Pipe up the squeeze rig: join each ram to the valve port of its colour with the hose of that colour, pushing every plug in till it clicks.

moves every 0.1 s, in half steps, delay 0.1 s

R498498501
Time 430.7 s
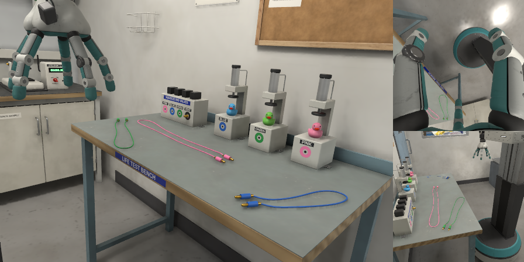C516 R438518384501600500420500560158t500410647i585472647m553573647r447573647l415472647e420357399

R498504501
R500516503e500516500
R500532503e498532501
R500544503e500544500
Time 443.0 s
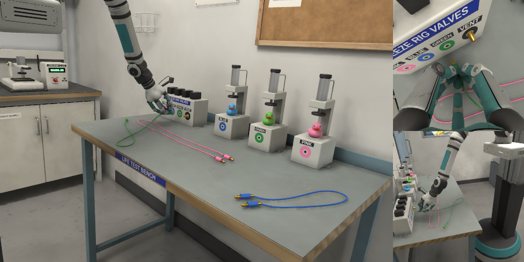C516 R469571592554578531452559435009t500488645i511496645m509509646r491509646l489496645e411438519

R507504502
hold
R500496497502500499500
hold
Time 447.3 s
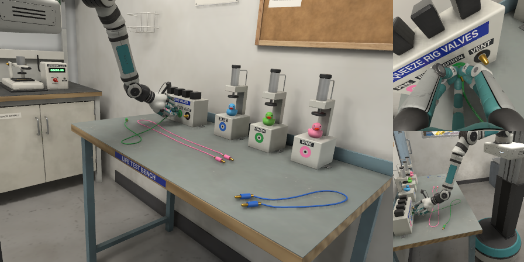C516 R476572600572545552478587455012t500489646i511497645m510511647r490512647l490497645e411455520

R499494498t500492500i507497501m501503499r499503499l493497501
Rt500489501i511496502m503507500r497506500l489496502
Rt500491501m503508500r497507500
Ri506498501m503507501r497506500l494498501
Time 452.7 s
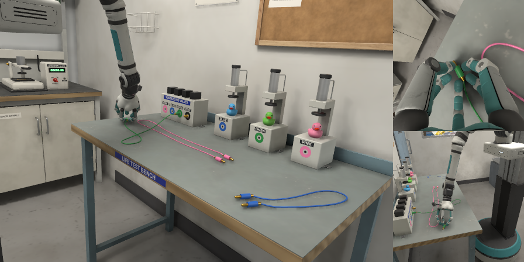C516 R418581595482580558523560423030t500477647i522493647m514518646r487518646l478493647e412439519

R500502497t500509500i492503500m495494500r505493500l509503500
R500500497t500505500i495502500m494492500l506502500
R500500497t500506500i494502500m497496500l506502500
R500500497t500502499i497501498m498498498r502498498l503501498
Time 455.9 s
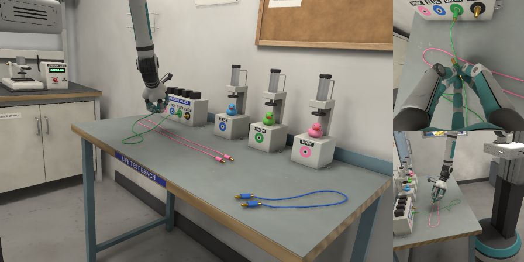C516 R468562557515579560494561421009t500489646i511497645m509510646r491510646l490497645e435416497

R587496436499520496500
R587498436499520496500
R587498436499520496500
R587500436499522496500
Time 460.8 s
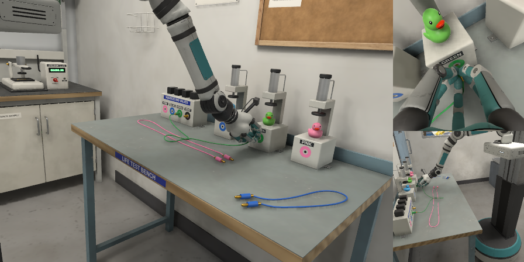C516 R558572512570549552476584452014t500488647i511497647m510513648r490513648l489497646e461456464

R518490517510496487500m495494498r505494498
R520490520507498492500m495493497r506493497
R521488522m494493497r506493497
Rm494492496r507492496
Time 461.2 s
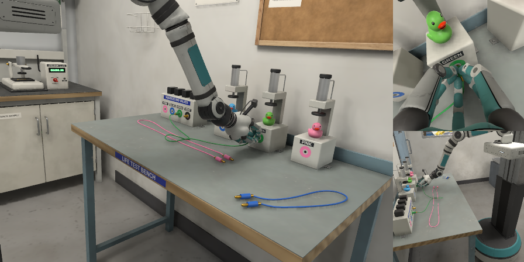C516 R558572512570547553478586454013t500488647i512497647m510512648r490513648l489497646e461458463

Rm493492496r507492496
Rr508492496
Rm492493496r508492495
R514490515m491493495r509492495
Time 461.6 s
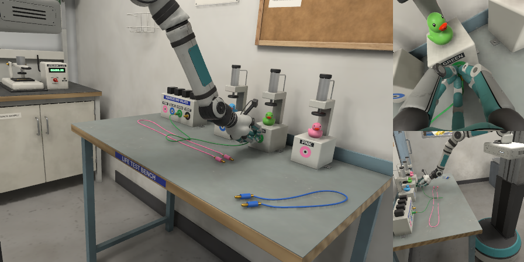C516 R559572513570547554478586454012t500488647i512496647m510511648r490511648l489497647e461458463

R509492508m490492495r509492494
R502494503t500498500i502499500m492495495r508494494l498499500
R498492501t500494500i505498500m494498495r506498494l494498500
R497492500t500491500i508497500m496503495r503502495l491497500
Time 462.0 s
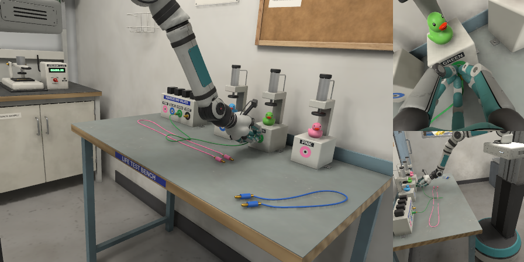C516 R558572513571545554479587455015t500484647i514495646m511511647r490512647l486495646e461458463

Rt500492500i509498500m497505495r502504495l491497500
Rm497505495r501504496
Rm498504496r502504497
Rm499503498r500504499
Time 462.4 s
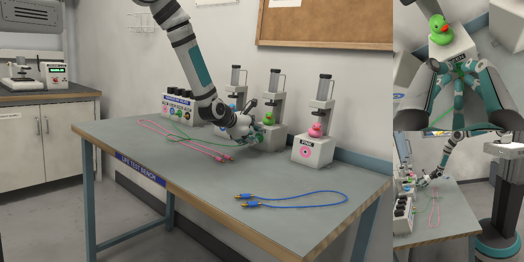C516 R559571513571544555480587455024t500478647i522493646m509516643r490515643l478493646e461457463

Rm501503501r500504501
R495498496r499504502
R491496494m502502503r499505503
R486494488m503501503r499505503
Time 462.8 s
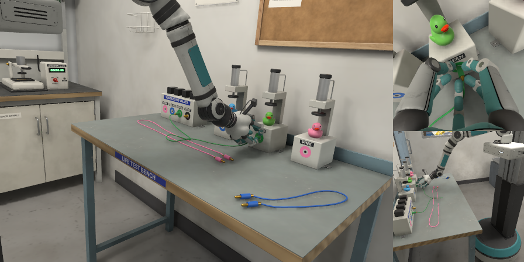C516 R558571512571544555480587455027t500477647i522493647m511519644r489517644l478493646e461457463

R481486481495500504500m503500503r499504503
R476474478490500510500r499503502
R477468479494508522500
R480472487502518533500m500499500r499500500
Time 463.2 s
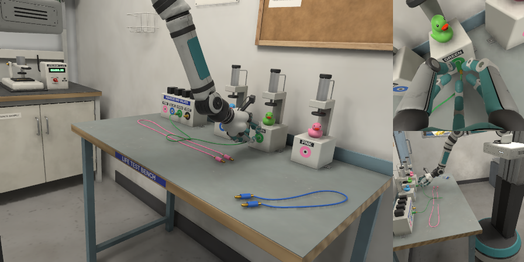C516 R554567508568552551472583453031t500477647i522493647m514519647r487521647l478493646e461446462

R478478491508528544500r499498500
R474480492509534548500
R468484491509540548500
R463488490505546546500
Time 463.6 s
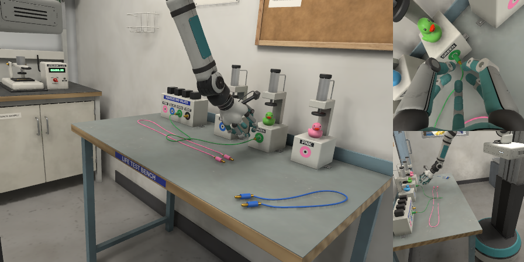C516 R548564506559571540436570469030t500477647i522493647m514519647r486519647l478493646e460433464

R460492490504550542500
R458494491503552538500
R468498491500540527500
R480498493494522515500
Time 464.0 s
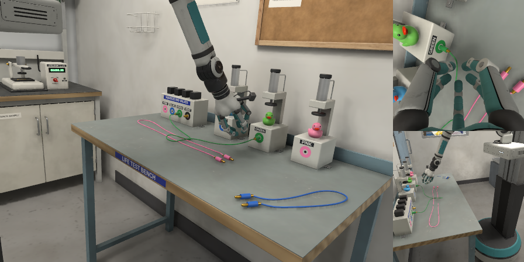C516 R540564503548584523414550497030t500477647i522493647m514519647r486519647l478493646e457426469

R486500498493508508500
hold
R494498499498502501500
hold
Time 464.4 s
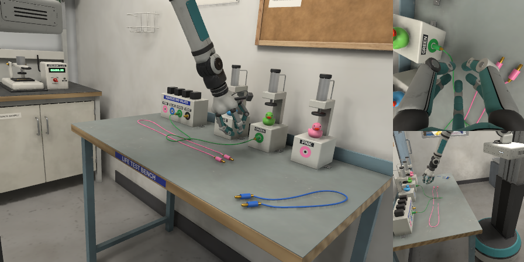C516 R539564503546587518412547499030t500477647i522493647m514519647r486519647l478493646e456426470

R497498500
hold
hold
R496494501495504504500
R492492499492510509500
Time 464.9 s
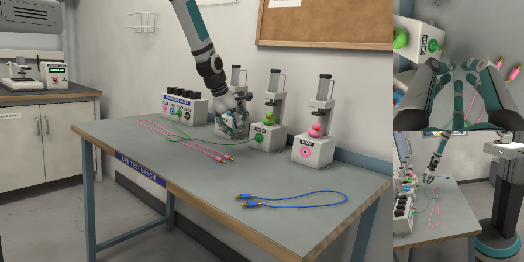C516 R538564503545588517411545500030t500477647i522493647m514519647r486519647l478493646e456425470

R485492496491522512500
R476498495494536512500
R472502493493546510500
R466508491487552510500
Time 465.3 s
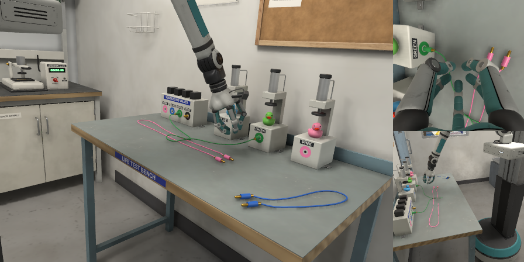C516 R534564502539592502409538519030t500477647i522493647m514519647r486519647l478493646e454425474

R463514490484556505500
R463518490482556499500
R466520488481554491500
R470520487481552484500
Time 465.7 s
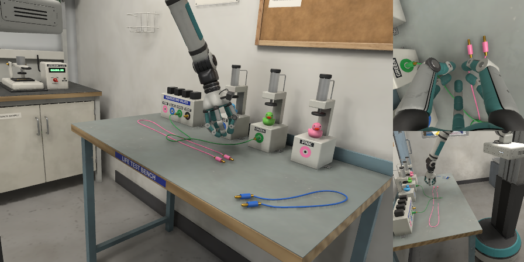C516 R527568499534591475423542548030t500477647i522493647m514519647r486519647l478493646e451430482

R479518488483546480500
R486516491485538479500
R491512492489526481500
R495508494492518486500
